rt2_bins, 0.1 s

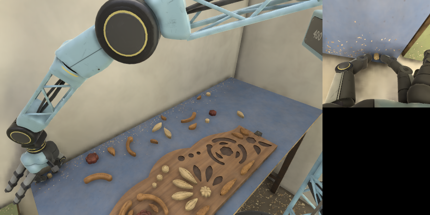R 971 46 25, 22 -9 -97, 44 90 2, 23, tips 0 -24 176, 30 124 157, 0 22 178, -30 125 157. Base. Camera 404 424 661, 19 -80 -56, -98 -21 -4

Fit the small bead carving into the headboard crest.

0 128 128 128 128 128 128 215 128 128 128 128 128 128 128 128 128 128 128 128 128 128 128
